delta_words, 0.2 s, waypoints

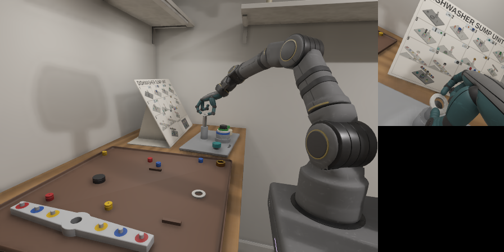R 72 164 898, -17 96 -21, -84 -3 54, 17, tips 14 18 91, 14 59 92, 5 37 55. Base. Camera 283, 1 23 97, 100 -3 0

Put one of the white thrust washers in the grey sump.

R down 5 tipaway 0 close 15t500503499i501495498m500500500 B500500500
